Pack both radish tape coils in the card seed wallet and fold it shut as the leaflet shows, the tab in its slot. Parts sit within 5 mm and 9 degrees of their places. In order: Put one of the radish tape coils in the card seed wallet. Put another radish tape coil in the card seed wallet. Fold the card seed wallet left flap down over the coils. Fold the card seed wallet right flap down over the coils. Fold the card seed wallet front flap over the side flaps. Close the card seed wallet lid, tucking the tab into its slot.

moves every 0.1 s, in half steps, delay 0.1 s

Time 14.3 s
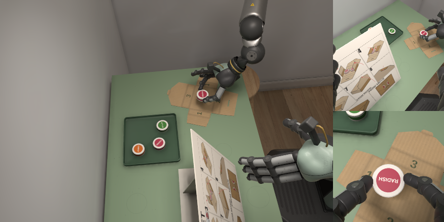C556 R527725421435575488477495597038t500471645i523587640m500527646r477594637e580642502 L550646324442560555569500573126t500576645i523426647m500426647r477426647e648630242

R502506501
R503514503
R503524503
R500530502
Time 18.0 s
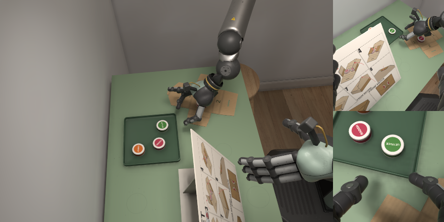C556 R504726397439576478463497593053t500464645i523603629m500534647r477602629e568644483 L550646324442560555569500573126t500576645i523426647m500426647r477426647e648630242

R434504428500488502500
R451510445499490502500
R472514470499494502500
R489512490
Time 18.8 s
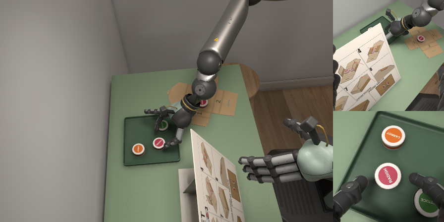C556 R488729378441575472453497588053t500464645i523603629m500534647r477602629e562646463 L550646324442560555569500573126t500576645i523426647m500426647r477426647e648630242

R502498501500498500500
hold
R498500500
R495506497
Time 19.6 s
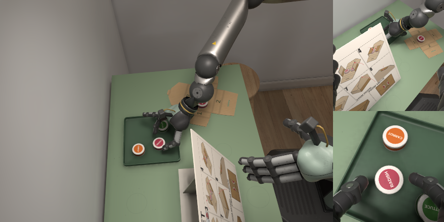C556 R486732377441576471453496588053t500464645i523603629m500534647r477602629e562648461 L550646324442560555569500573126t500576645i523426647m500426647r477426647e648630242

R498518500e497496482
R500510502e499498488
R502506501e497496488
Re498498492
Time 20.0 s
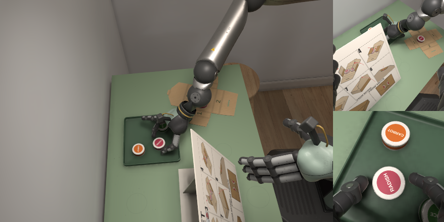C556 R485737377441575471453496588053t500464645i523603629m500534647r477602629e562648458 L550646324442560555569500573126t500576645i523426647m500426647r477426647e648629242

R502498501
hold
Rt500504500m500496500
Rt500505500m500495500
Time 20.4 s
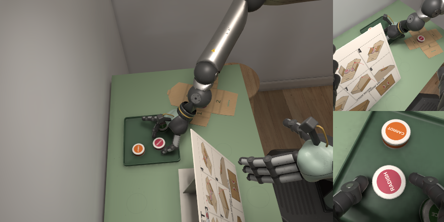C556 R485737377441575471453496588053t500464645i523603629m500534647r477602629e562648458 L550646324442560555569500573126t500576645i523426647m500426647r477426647e648630242

Rt500505500m500495500
Rt500505500m500495500
Rt500505500m500495500
Rt500501500m500499500
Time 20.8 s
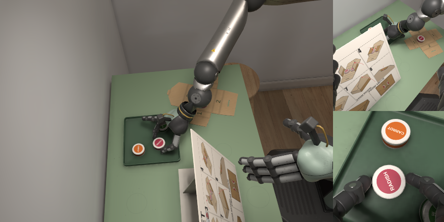C556 R485737377441575471453496588043t500468645i523603629m500529647r477602629e562648458 L550646324442560555569500573126t500576645i523426647m500426647r477426647e648630242

Rt500504499i500498502m500494499r500498502
Ri500495504r500496504
Ri500495504r500494505
Ri500495504r500494505
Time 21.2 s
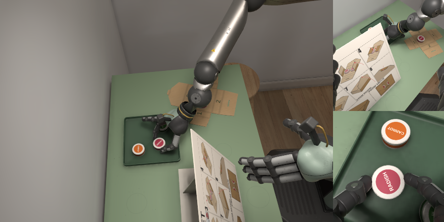C556 R485737377441575471453496588039t500470645i523599632m500527647r477600631e562648458 L550646324442560555569500573126t500576645i523426647m500426647r477426647e648630242

Ri500494504
Ri500494504r500496503
hold
R502494501
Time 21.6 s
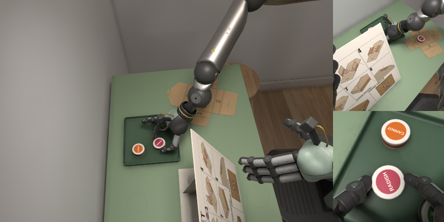C556 R485737377441575471453496588039t500470645i523593637m500527647r477595636e562648458 L550646324442560555569500573126t500576645i523426647m500426647r477426647e648630242

R502484501
R503470503i500499501r500498501
R504456507
R513448519498502500500r500498501
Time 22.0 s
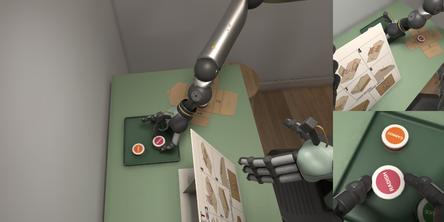C556 R485733377441575471453496588038t500471645i523592638m500526647r477592637e561646458 L550646324442560555569500573126t500576645i523426647m500426647r477426647e648630242

R523444540499504502500
R538452560499504502500t500504500i500499501m500494499r500499501
R551462580497506503500t500505499i500498501r500498501
R565474591497508503500i500497502m500493498r500497502
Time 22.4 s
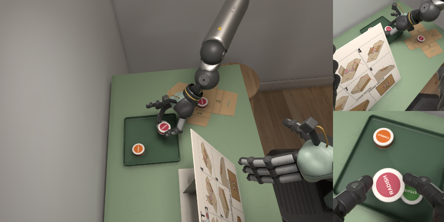C556 R491722386439574472455497589037t500471645i523591638m500526647r477591638e563639469 L550646324442560555569500573126t500576645i523426647m500426647r477426647e648630242

R572486595497510503500
R575498592496512501500i500498501r500498501
R577506592498512499500r500498501
R579512589500512498500
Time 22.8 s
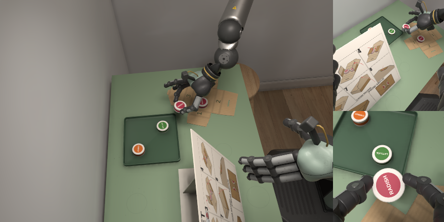C556 R506720407436572475463498593037t500471645i523588640m500526646r477588640e572636491 L550646324442560555569500573126t500576645i523426647m500426647r477426647e648630242

R579518589501514498500
R575522584501514498500
R572526579503514495500
R562524563505512495500
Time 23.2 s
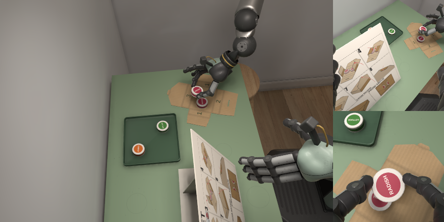C556 R522724426435574483472498596037t500471645i523587640m500526646r477587640e584638507 L550646324442560555569500573126t500576645i523426647m500426647r477426647e648630242

R542516543503508497500
R525510525
R511504512502502500500
hold
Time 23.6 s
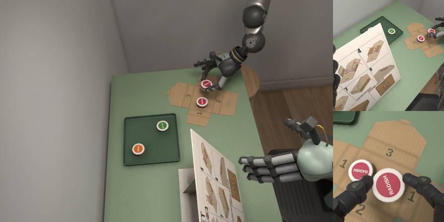C556 R530727434435575487477497597037t500471645i523587640m500526646r477587640e592639514 L550646324442560555569500573126t500576645i523426647m500426647r477426647e648630242

hold
hold
hold
R500504500
R498510500
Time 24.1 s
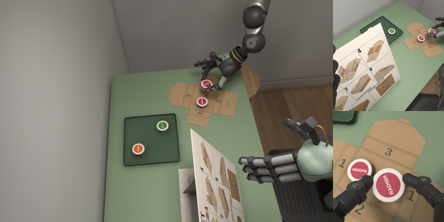C556 R530727434436575488477496597037t500471645i523587640m500526646r477587640e592639514 L550646324442560555569500573126t500576645i523426647m500426647r477426647e648630242

R498518500
R496522501
R498524500
R500522500e493506498
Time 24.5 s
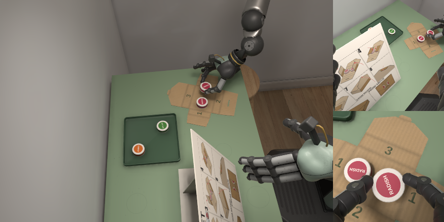C556 R529731434436575488477496597037t500471645i523587640m500526646r477587640e591641513 L550646324442560555569500573126t500576645i523426647m500426647r477426647e648630242

R502520500
R502514500
R502512501
R500508502t500504499m500495499
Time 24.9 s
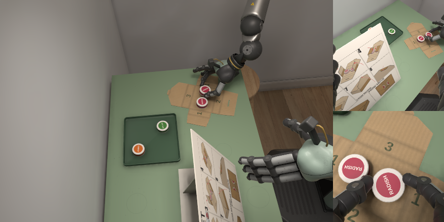C556 R529736434436575488477496597037t500471645i523587640m500526646r477587640e590643512 L550646324442560555569500573126t500576645i523426647m500426647r477426647e648629242

Rt500501500m500498500
Rt500499500m500501500
hold
Rt500499500m500501500
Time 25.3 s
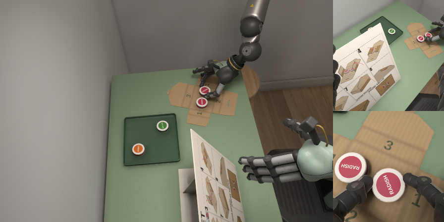C556 R529737434436575488477496597038t500471645i523587640m500527647r477587640e590644512 L550646324442560555569500573126t500576645i523426647m500426647r477426647e648629242

Rt500499500
Rt500496500m500503500
Rt500493500i500505497m500507500r500505497
Ri500510493r500510494
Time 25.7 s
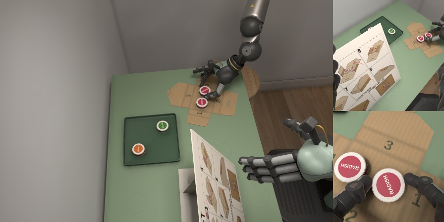C556 R529737434436575488477496597041t500469645i523587640m500528647r477587640e590644512 L550646324442560555569500573126t500576645i523426647m500426647r477426647e648629242

Rt500496500i500511492r500511493
Ri500510493r500509493
Rr500505495
R502496501i500504497m500501500r500504496
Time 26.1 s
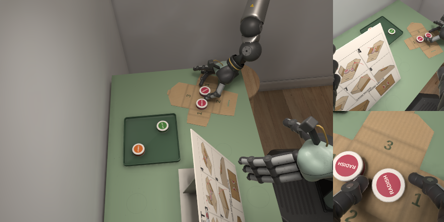C556 R529737434436575488477496597053t500464645i523599632m500534647r477599633e590644512 L550646324442560555569500573126t500576645i523426647m500426647r477426647e648629242

R504488501r500503498
R506478500r500502498
R507464502r500504496
R509456502r500503497
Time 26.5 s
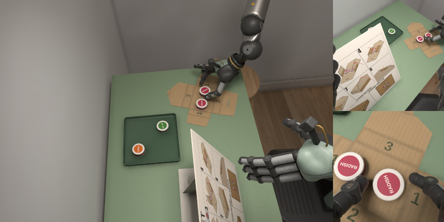C556 R529734434435575488477496597053t500464645i523603629m500535647r477600632e591643513 L550646324442560555569500573126t500576645i523426647m500426647r477426647e648629242

R507460502
R507472502
hold
hold
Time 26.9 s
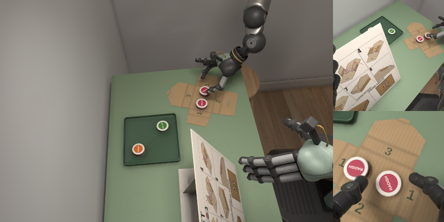C556 R531727435435575488477496597053t500464645i523603629m500535647r477602629e592639514 L550646324442560555569500573126t500576645i523426647m500426647r477426647e648629242

hold
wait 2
R502498500
hold
hold
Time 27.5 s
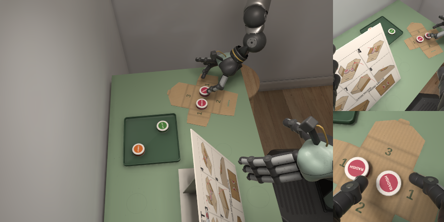C556 R531726434436575488477496597053t500464645i523603629m500535647r477602629e592639514 L550646324442560555569500573126t500576645i523426647m500426647r477426647e648629242

R500498500
hold
R501498498
R495500487
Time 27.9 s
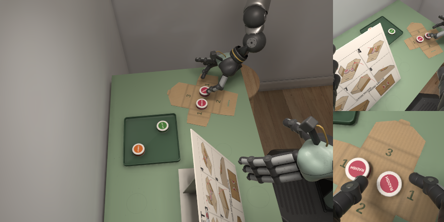C556 R530726434436575488477496597053t500464645i523603629m500535647r477602629e591639514 L550646324442560555569500573126t500576645i523426647m500426647r477426647e648629242

R485504473
R472508456
R462510442
R465516443e443506440
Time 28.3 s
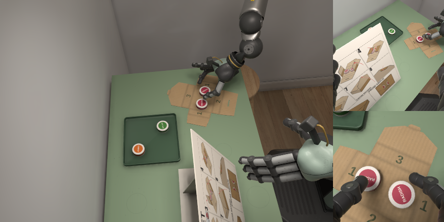C556 R526728427436575488477496597053t500464645i523603629m500535647r477602629e585640508 L550646324442560555569500573126t500576645i523426647m500426647r477426647e648629242

R474522455e458510451
R486530477
R497536495
R503532505
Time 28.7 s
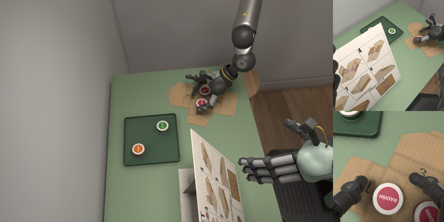C556 R520734418436576488477496597054t500464645i523603629m500535647r477602629e577643497 L550646324442560555569500573126t500576645i523426647m500426647r477426647e648629242

R505520511
R506510515
R506502515
R505498513
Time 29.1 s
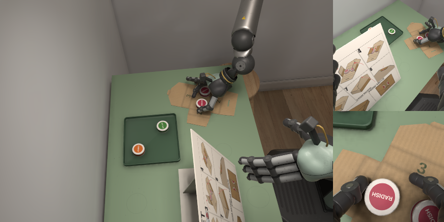C556 R521738420436575488477496597054t500464645i523603629m500535647r477602629e578645498 L550646324442560555569500573126t500576645i523426647m500426647r477426647e648629242

R504498509
hold
hold
hold
R503498505
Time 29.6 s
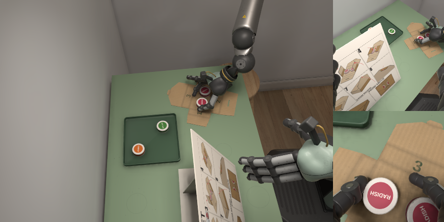C556 R522738422436575488477496597054t500464645i523603629m500535647r477602629e579645500 L550646324442560555569500573126t500576645i523426647m500426647r477426647e648629242

hold
R503498505
hold
hold
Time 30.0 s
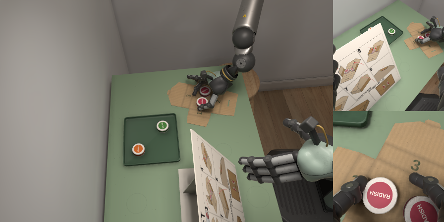C556 R522738423436575488477496597054t500464645i523603629m500535647r477602629e579644501 L550646324442560555569500573126t500576645i523426647m500426647r477426647e648629242

R502498500
R502488500
R504476501
R513462511
R522448523
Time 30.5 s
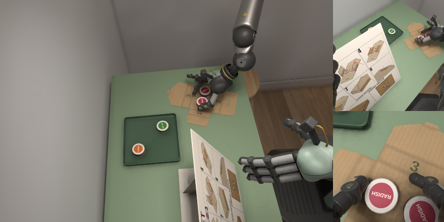C556 R522735422436575488477496597054t500464645i523603629m500535647r477602629e579643501 L550646324442560555569500573126t500576645i523426647m500426647r477426647e648629242

R523450527
R519464524
R512482513
hold
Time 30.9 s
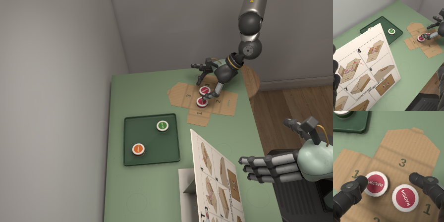C556 R526726427435575488477496597054t500464645i523603629m500535647r477602629e584639507 L550646324442560555569500573126t500576645i523426647m500426647r477426647e648629242

hold
hold
hold
Rt500494502m500506501
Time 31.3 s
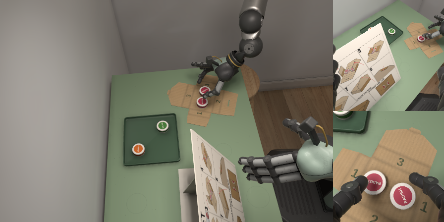C556 R526725428436576488477496597054t500464645i523603629m500535647r477602629e584638507 L550646324442560555569500573126t500576645i523426647m500426647r477426647e648629242

Rt500481504m500518503
Rt500472503m500531502
Rt500470499m500532498
hold
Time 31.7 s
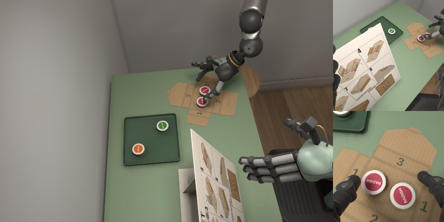C556 R526725428436575488477496597087t500448649i523603629m500553650r477602629e584638507 L550646324442560555569500573126t500576645i523426647m500426647r477426647e648629242

Rt500485496
hold
hold
Rt500498499 Lt500499501
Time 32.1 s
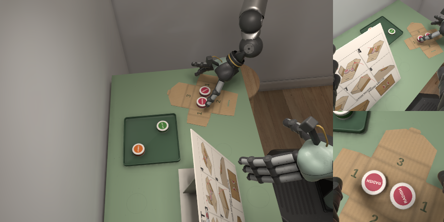C556 R526725428436575488477496597126t500427646i523603629m500573647r477602629e584638507 L550646324442560555569500573126t500576645i523426647m500426647r477426647e648629242

Lt500482507i500508504m500508504r500508504
Lt500448511i500530510m500530510r500530510
Lt500418502i500552510m500552510r500552510
Lt500401479i500550506m500550506r500550506
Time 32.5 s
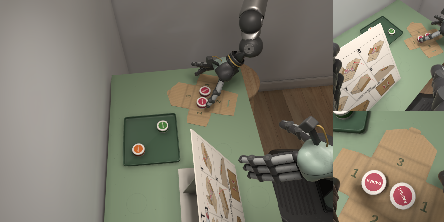C556 R526725428436575488477496597126t500425645i523603629m500573647r477602629e584638507 L550646324442560555569500573107t500560652i523435651m500435651r477435651e648629242

hold
Li500516499m500516499r500516499
Lt500484490i500510498m500509499r500510498
Lt500492494i500510495m500517497r500510495
